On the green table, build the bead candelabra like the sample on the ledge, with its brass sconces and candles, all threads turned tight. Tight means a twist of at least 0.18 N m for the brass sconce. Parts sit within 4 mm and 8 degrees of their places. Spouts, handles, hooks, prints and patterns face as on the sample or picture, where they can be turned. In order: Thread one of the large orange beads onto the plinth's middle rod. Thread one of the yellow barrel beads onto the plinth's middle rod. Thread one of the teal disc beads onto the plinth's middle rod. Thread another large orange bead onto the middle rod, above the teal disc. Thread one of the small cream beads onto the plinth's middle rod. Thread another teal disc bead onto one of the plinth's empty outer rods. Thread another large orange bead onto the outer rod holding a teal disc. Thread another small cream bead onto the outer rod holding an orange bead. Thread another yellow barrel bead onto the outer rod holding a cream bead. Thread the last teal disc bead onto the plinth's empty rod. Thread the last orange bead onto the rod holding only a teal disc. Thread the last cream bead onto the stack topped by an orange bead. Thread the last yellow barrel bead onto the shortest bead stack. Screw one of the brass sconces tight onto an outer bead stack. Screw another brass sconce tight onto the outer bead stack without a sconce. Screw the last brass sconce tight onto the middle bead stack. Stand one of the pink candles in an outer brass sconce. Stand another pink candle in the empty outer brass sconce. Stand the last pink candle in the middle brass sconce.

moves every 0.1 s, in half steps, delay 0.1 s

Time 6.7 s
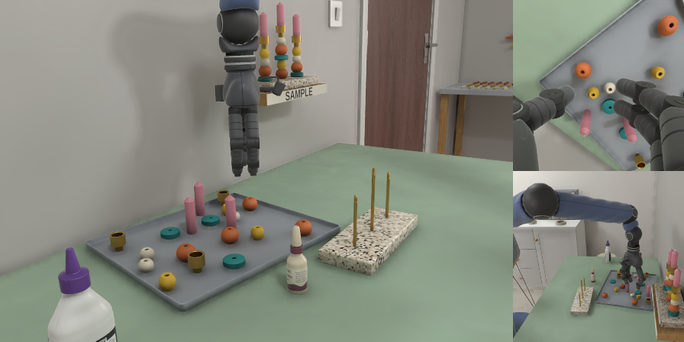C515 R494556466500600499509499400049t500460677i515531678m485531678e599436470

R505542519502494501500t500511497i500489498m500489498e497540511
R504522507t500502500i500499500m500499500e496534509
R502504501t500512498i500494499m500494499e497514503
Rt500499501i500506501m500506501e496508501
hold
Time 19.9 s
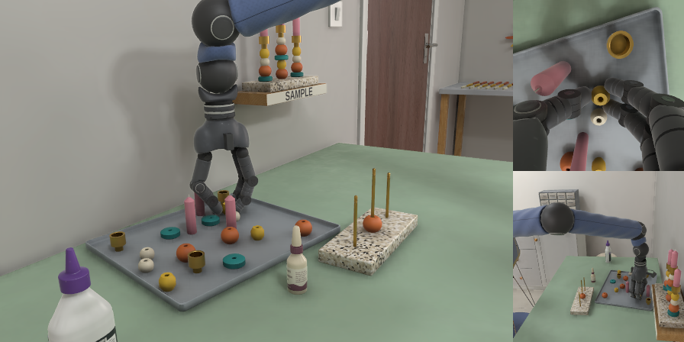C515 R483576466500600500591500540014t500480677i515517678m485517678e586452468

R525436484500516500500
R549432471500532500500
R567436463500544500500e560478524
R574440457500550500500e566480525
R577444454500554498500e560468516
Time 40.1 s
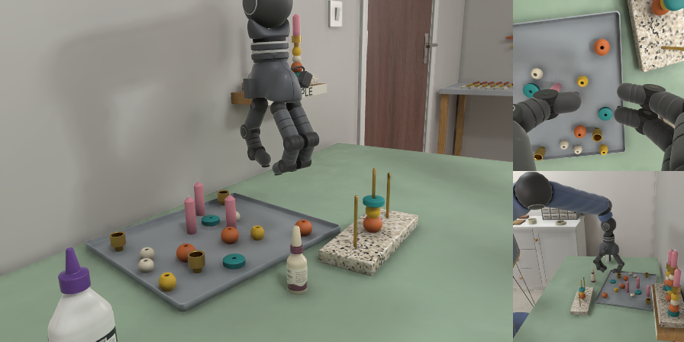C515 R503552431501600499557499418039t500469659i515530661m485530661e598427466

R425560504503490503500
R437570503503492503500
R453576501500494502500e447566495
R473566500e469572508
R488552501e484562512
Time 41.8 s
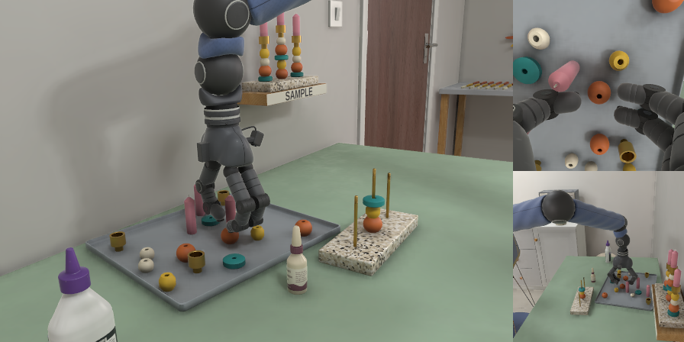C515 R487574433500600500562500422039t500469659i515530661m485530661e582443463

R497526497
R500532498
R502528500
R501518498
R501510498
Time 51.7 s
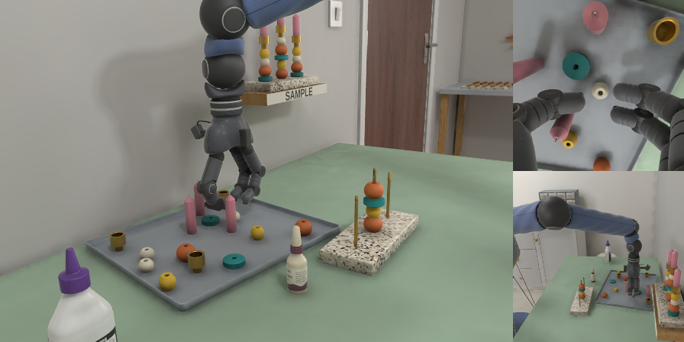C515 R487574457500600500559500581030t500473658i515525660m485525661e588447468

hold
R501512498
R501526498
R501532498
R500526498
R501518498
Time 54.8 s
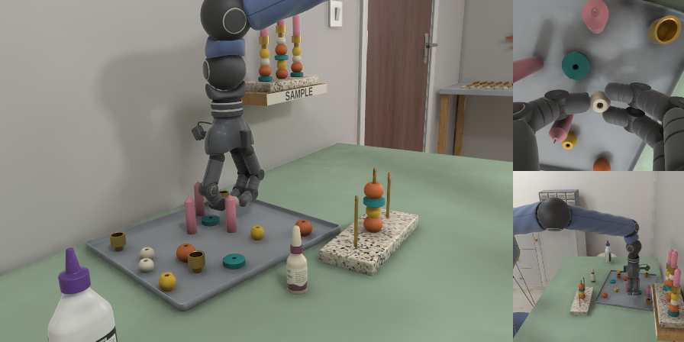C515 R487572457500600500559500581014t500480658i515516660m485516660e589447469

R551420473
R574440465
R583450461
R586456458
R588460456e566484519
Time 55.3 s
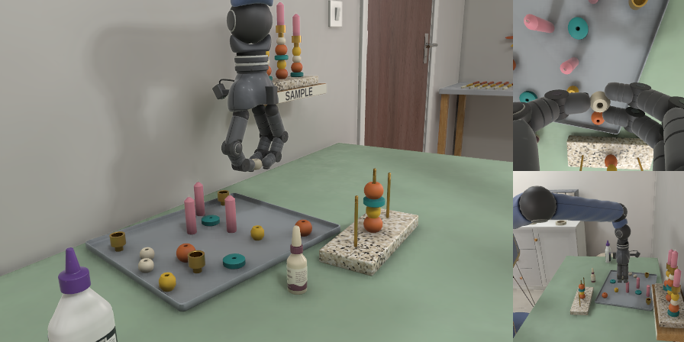C515 R502553450499600500559501581014t500480658i515516660m485516660e604436473

R590464455e566486517
R590466455e566492517
R592470455e566498517
R592474455e566500517
R592476455e565504515
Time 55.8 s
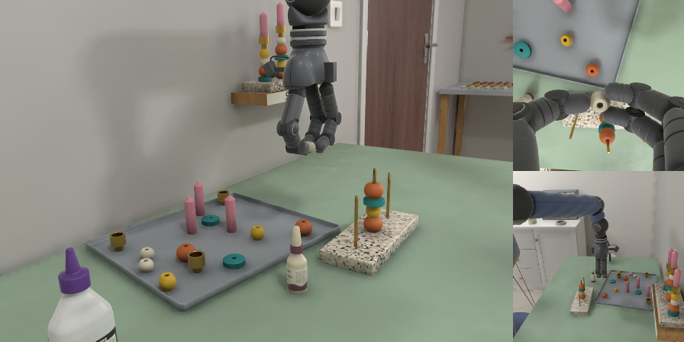C515 R526544439499600500559500581014t500480658i515516660m485516660e624432478

R590480455e563506513
R577490460
R560500469
R536504481
hold
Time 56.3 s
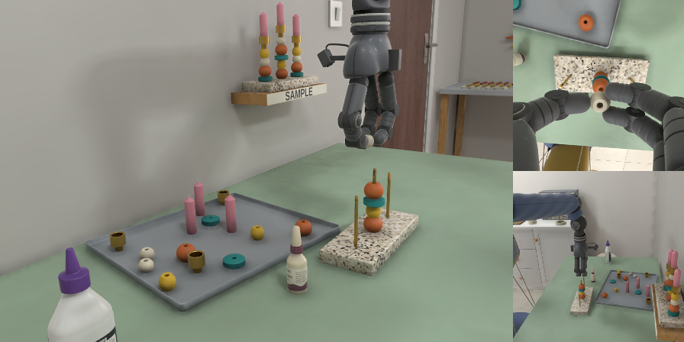C515 R547541429499600500559501581014t500480658i515516660m485516660e639434481

R503500495
hold
Rt500502500i500497498
hold
R501500498
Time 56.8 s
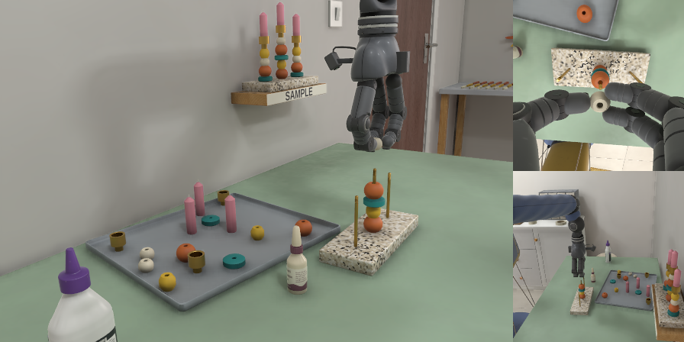C515 R549541428500600500559500581014t500480659i515516660m485516660e640434481

R502514500
R504530499
R504536499
R501530498e499510504
R501520498e500504502
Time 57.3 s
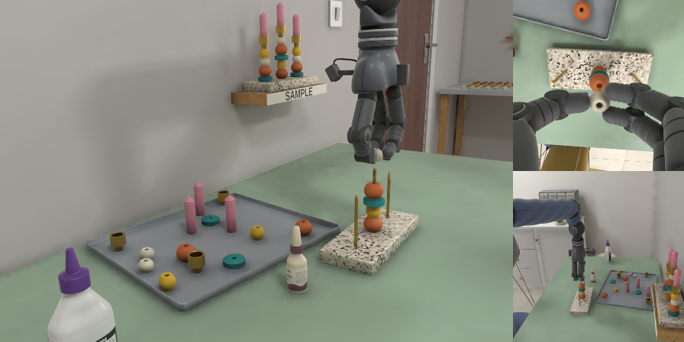C515 R549547428500600500559500581014t500480659i515516660m485516660e639437482

R501510498e503508503
R501504498e503512503
hold
hold
hold
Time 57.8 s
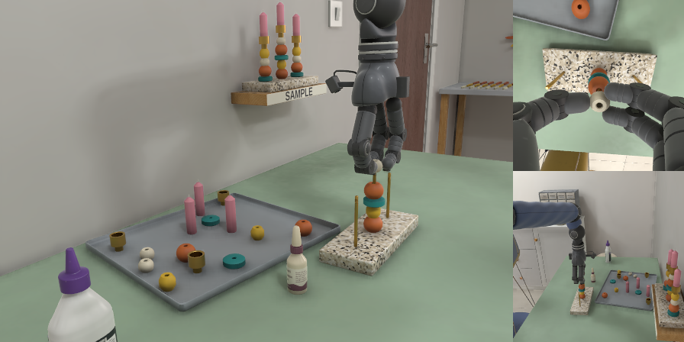C515 R549551428500600500559500581014t500480659i515516660m485516660e638438482

R501510498
R501522498
R500522498
R500512498
R501504498
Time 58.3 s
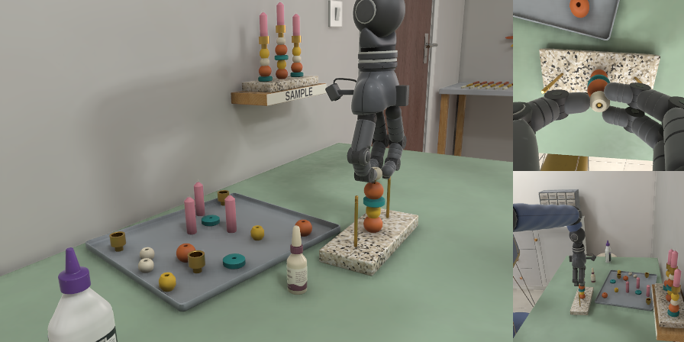C515 R549555428500600500559500581014t500480659i515516659m485516660e637440483

hold
hold
hold
R501498498t500501499i500499500m500499500
Rt500500499i500499500m500499500
Rt500498500i500502500m500502500
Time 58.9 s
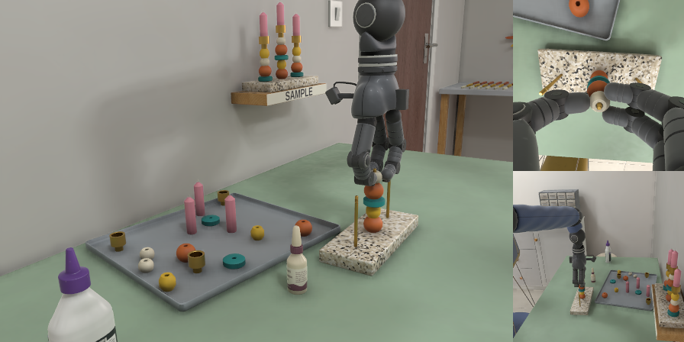C515 R549556428500600500559500581014t500480659i515516659m485516660e637440483

R500496498t500497500i500503500m500503500
R500486498t500496500i500505500m500505500
R497474497t500493500i500509500m500509500
R484456492t500491500i500512500m500512500
R461444485
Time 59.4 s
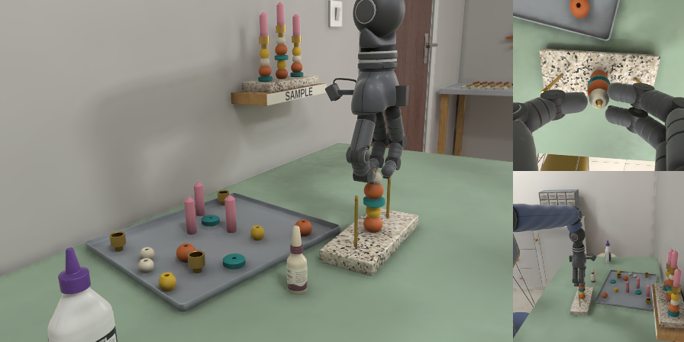C515 R549552428500600500559500581026t500473659i515522660m485522660e637438482

R430464476502498500500t500496500e433464478
R408494471e404474472
R400520469e396492472
R402532469e398506472
R406540470e402514471
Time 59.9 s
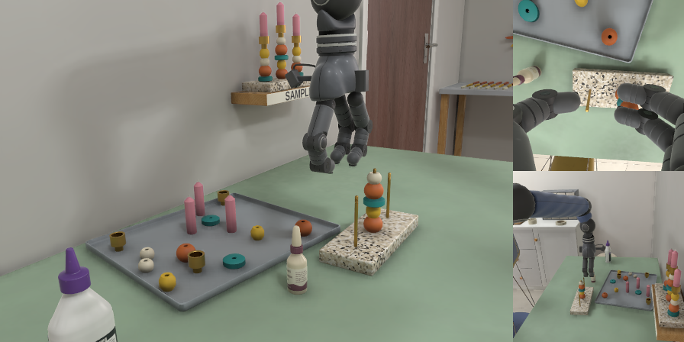C515 R530548422501600500559499581040t500468659i515530660m485530660e618432476

R406544470e406522472
R406548470e408528469
R410552471e412532468
R415558474e418536469
R420560475
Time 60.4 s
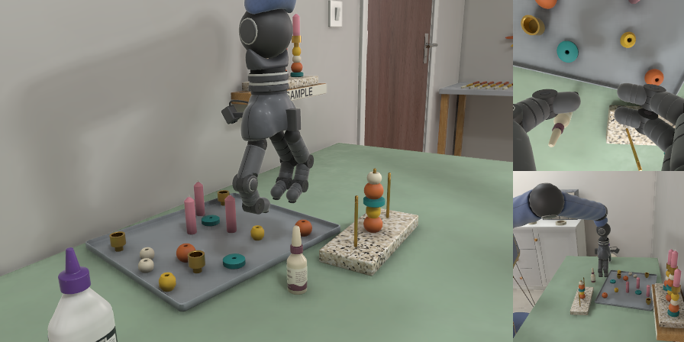C515 R504561415501600500559499581040t500468659i515530660m485530660e590436466

R439552480
R460540487
R482520494
hold
hold
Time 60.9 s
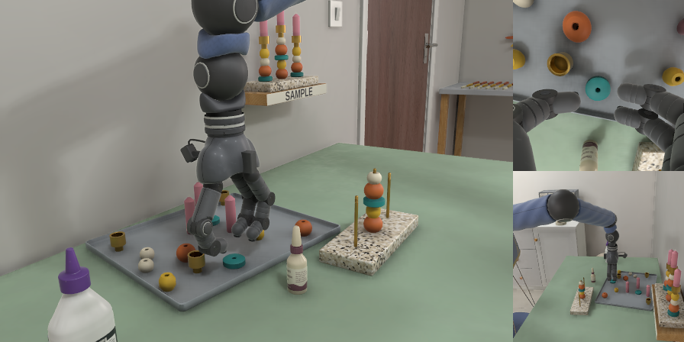C515 R490574410501600500559500581040t500468659i515530660m485530660e576444460

hold
R500510500
R500522500
R500528500
R500524498
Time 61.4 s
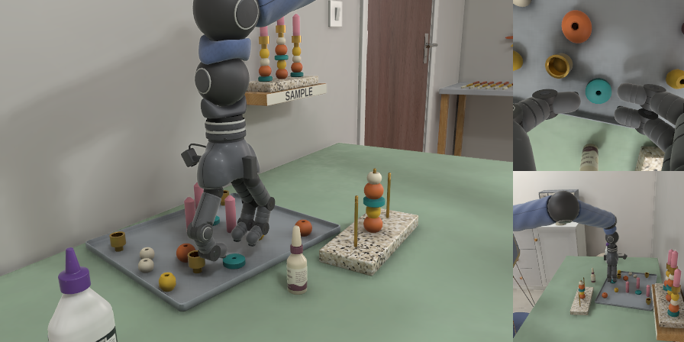C515 R489577411500600500559500581040t500468659i515530660m485530660e575447460

R501516498
R501508498
hold
hold
hold
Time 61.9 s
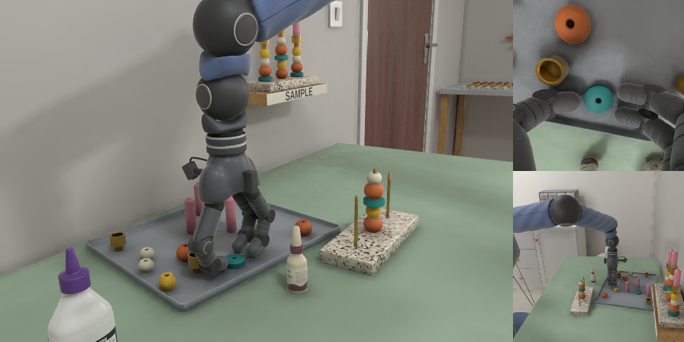C515 R489581411500600500559500581040t500468659i515530660m485530660e574449460

Rt500507499i500495500m500494499
hold
Rt500506500m500495500
Ri500495500m500495500
Rt500501500i500495500m500495500
Rt500502500m500495500
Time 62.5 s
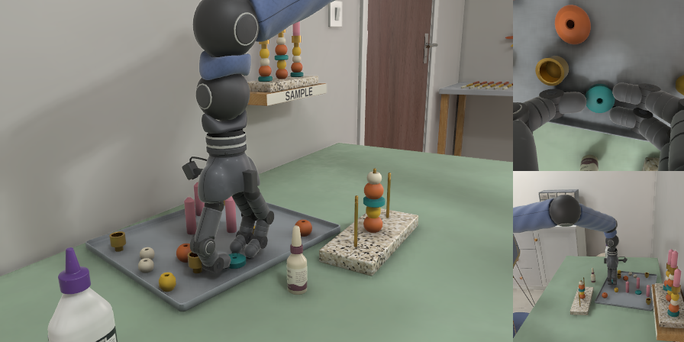C515 R489581411500600500559500581026t500475659i515523660m485523660e574449460

Rt500498500i500499500m500500499
Rt500501499m500499499
Rt500502498i500499499m500498499
Ri500498499m500498499
R501494498t500503499i500497499m500497499
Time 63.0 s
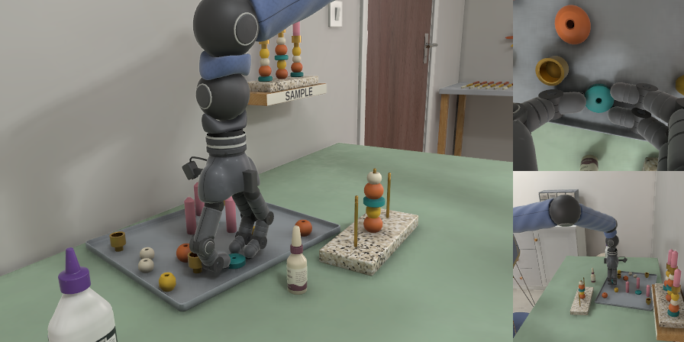C515 R489581411500600500559500581026t500474658i515523660m485523660e574449460

R501486498
R504468499500502500500m500496499
R508448500500506500500e517472504
R525432500500514500500m500497499e532464511
R549424500500524500500e548466521
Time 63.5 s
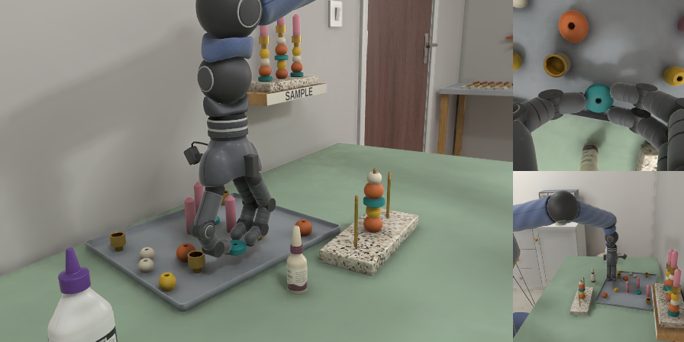C515 R491573411500600500561500579026t500474659i515522660m485522660e577445460

R564430501500532500500
R568438502500536498500
R568444502500538498500
R568448502500538498500
R570452501501538498500
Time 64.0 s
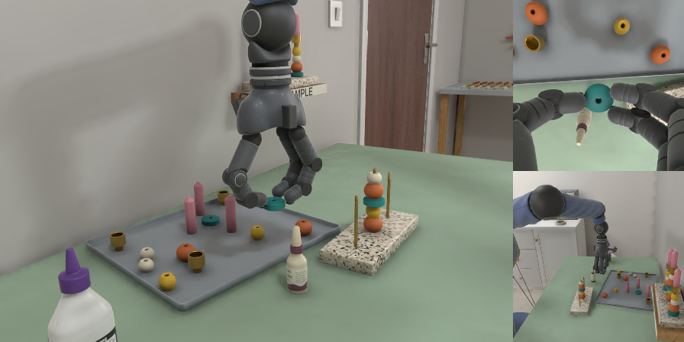C515 R508556412499600500583501556026t500474659i515522660m485522660e593437468

R570454501501538498500e561478520
R570458501500536498500e562456507
R568460502500536498500e562460507
R569462504500536498500e561482514
R566468502499536496500e558496519
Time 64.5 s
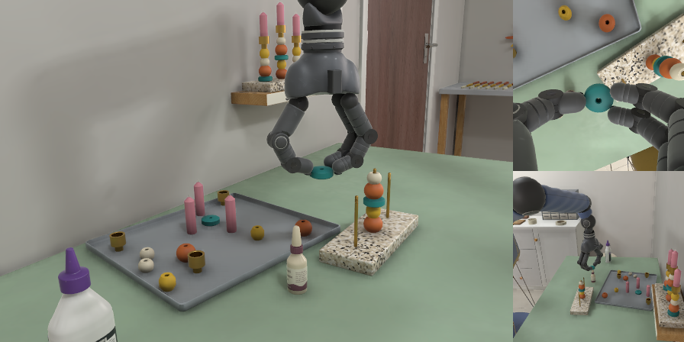C515 R527545413499600500597501525026t500474659i515522660m485522660e610429472

R558480502499532496500
R545492499500524498500
R528500497500514498500
R512498499
hold
